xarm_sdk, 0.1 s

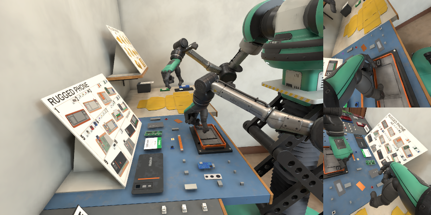R 449 -197 167, -11 12 -99, 74 67 0, 36, tips 15 12 112, 16 82 113, 6 43 74, -10 40 66, -21 39 60. L 369 -2 26, -4 13 -99, -26 96 14, 36, tips 15 -12 112, 15 -82 113, 7 -44 75, -10 -40 66, -21 -39 60. Base. Camera 500 627 349, 2 -95 -32, -100 0 -8
right.set_servo_cartesian([448.7, -197.3, 166.7, 180.0, -9.2, 132.4])
right.set_gripper_position(319)
right.move_thumb(15.5, 11.8, 112.0)
right.move_index(15.5, 82.3, 113.1)
right.move_middle(6.4, 43.4, 73.9)
right.move_ring(-9.6, 40.4, 66.0)
right.move_little(-21.0, 39.2, 59.6)
left.set_servo_cartesian([369.0, -1.6, 26.1, 172.0, 0.0, -164.9])
left.set_gripper_position(318)
left.move_thumb(14.8, -11.8, 111.8)
left.move_index(15.0, -81.6, 112.7)
left.move_middle(6.5, -43.8, 74.6)
left.move_ring(-9.6, -40.1, 65.7)
left.move_little(-20.9, -39.4, 59.5)
base.move(0.0, 0.0, 0.0)

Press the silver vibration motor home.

right.set_gripper_position(317)
right.move_thumb(15.4, 11.7, 112.0)
right.move_middle(6.3, 43.6, 73.3)
right.move_ring(-9.7, 40.5, 66.0)
right.move_little(-20.8, 39.2, 59.2)
left.set_servo_cartesian([369.1, -1.6, 22.7, 172.0, 0.0, -164.9])
left.set_gripper_position(317)
left.move_thumb(14.6, -11.7, 111.6)
left.move_index(15.1, -81.5, 112.8)
left.move_middle(6.5, -43.9, 74.7)
left.move_ring(-9.7, -40.4, 65.3)
left.move_little(-20.7, -39.3, 59.6)
base.move(0.1, -0.2, 0.0)
